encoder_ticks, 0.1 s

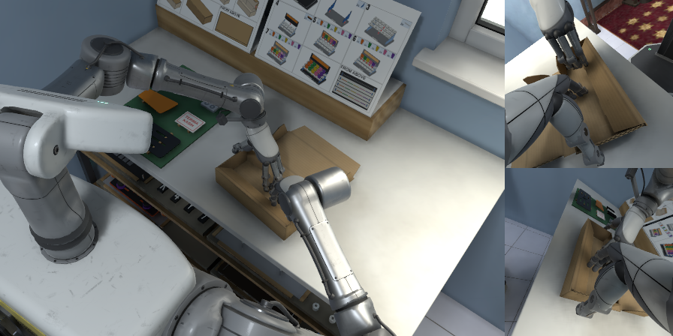R joints 27 27 -41 114 45 -77 -5, 542 -56 831, -3 -4 -100, 44 90 -4, 80, tips 11 4 134, 24 101 136, 7 98 136, -11 99 132. L joints 70 37 -84 83 100 -59 -44, 623 106 814, -7 28 -96, 16 95 27, 104, tips 8 18 128, 25 -119 132, 8 -120 131, -11 -121 127. Torso joints 757. Base. Camera -95 -352 1854, 54 34 -77, 55 -84 1
2359,2360,1583,3344,2558,1177,1995,80,11,4,134,24,101,136,7,98,136,-11,99,132,2844,2471,1091,2988,3189,1374,1542,104,8,18,128,25,-119,132,8,-120,131,-11,-121,127,757,0,0,2048

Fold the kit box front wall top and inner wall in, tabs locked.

2419,2351,1548,3293,2612,1103,1982,77,11,4,134,25,94,136,7,99,136,-11,99,132,2847,2460,1077,2977,3179,1363,1550,104,8,18,129,25,-123,129,6,-119,133,-11,-121,127,756,0,0,2048
